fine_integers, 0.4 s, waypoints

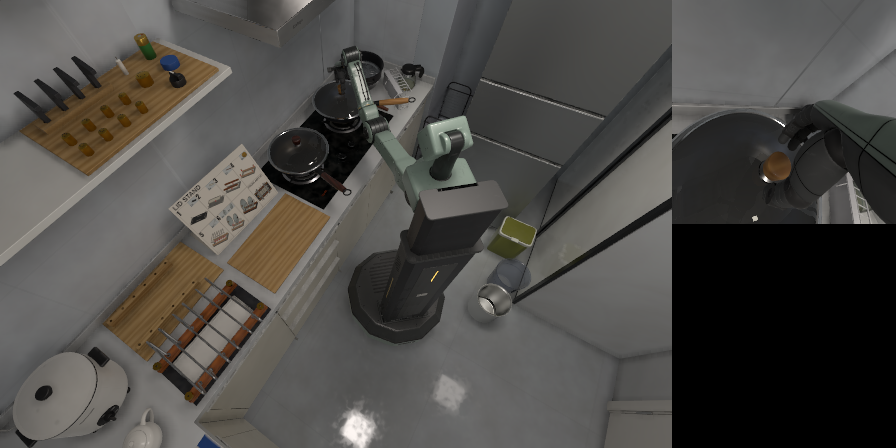R 888 176 1028, 0 0 -100, 100 6 0, 66, tips 20 13 149, 31 99 150, 8 99 150, -14 48 80. Base. Camera -547 399 2106, 49 -5 -87, -16 -99 -3
88842,17593,102764,-21580,-22808,-54,6607,1985,1344,14887,3060,9852,15001,833,9871,15002,-1367,4827,8011,0,0,0

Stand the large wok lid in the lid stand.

88880,17692,100817,-21583,-22818,-88,6586,1968,1323,14890,3055,9847,15004,841,9860,15014,-1369,4825,8022,4,0,3
